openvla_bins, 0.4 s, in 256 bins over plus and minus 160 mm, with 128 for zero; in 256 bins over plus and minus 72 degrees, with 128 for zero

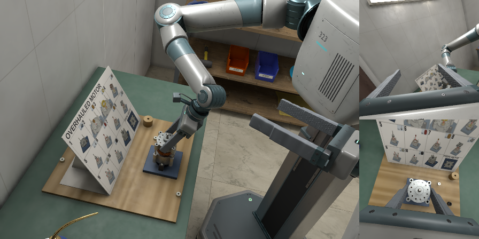R -45 74 1127, -54 56 63, 18 -66 73, 72. L 181 -12 623, -76 -47 45, 60 -24 76, 128. Base. Camera 1783, 13 -72 -68

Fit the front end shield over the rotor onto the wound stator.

128 129 129 128 128 128 124 128 128 128 128 128 128 255 128 128 128
